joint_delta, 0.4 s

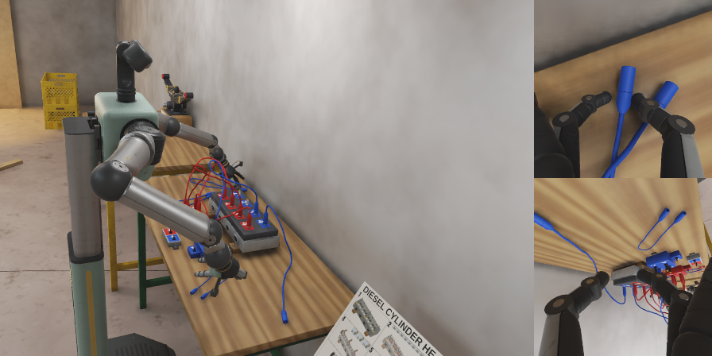R joints 77 119 -108 110 -40 35 -59, 283 -498 179, 40 55 -73, -80 60 1, 34, tips 0 -27 145, 23 101 131, 0 25 147, -23 102 129. L joints 57 40 -73 29 -40 17 140, 710 465 17, 51 -27 -81, -44 -90 2, 24, tips 0 19 145, 23 -103 129, 0 -22 146, -23 -101 130. Torso joints 886. Base. Camera -190 -1623 1026, 42 82 -38, 90 -42 9

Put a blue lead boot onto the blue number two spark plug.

R500500501501499499501499t500500500i500502498m500500500r500500500 L503490492481499510499478t500494500i500499500m500507500r500498499 B500500500
